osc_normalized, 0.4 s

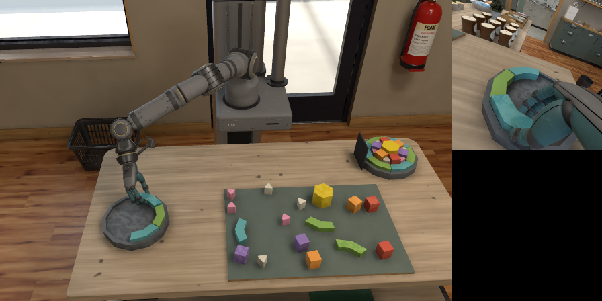R 551 -331 44, 6 40 -91, 96 -27 -5, 20, tips 13 22 105, 20 55 105, 6 56 105. Base. Camera 1418 -102 974, -75 2 -66, 4 100 -1

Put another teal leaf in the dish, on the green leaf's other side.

[-0.003, 0.006, -0.027, 0.000, 0.000, 0.000, 0.86, 0.000, 0.000, 0.000, 0.000, 0.000, 0.000, 0.000, 0.000, 0.000, 0.000, 0.000, 0.000]
